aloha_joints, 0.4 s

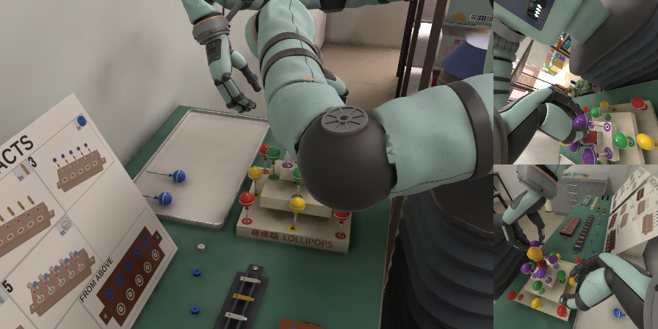R joints 66 39 -47 73 146 -120 27, 455 -129 1002, -65 -13 -75, 22 91 -35, 32, tips 13 17 105, 20 62 105, 5 62 106. L joints 74 33 -65 103 132 -84 -48, 340 -41 997, 10 -16 -98, 83 56 -1, 18, tips 13 -23 104, 20 -53 105, 5 -53 104. Torso joints 295. Base. Camera 403 713 1398, 6 -84 -54, -100 -8 2
[1.291, 0.571, -1.132, 1.792, 2.300, -1.468, -0.831, 0.22, 0.013, -0.023, 0.104, 0.020, -0.053, 0.105, 0.005, -0.053, 0.104, 1.147, 0.688, -0.827, 1.267, 2.543, -2.101, 0.468, 0.40, 0.013, 0.017, 0.105, 0.020, 0.062, 0.105, 0.005, 0.062, 0.106, 0.295, 0.000, 0.000, 0.000]

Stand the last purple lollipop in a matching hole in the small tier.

[1.261, 0.562, -1.125, 1.770, 2.311, -1.463, -0.865, 0.04, 0.015, -0.036, 0.101, 0.019, -0.045, 0.103, 0.005, -0.049, 0.103, 1.147, 0.688, -0.827, 1.267, 2.543, -2.101, 0.468, 0.39, 0.013, 0.018, 0.105, 0.020, 0.062, 0.105, 0.005, 0.062, 0.106, 0.295, 0.000, 0.000, 0.000]
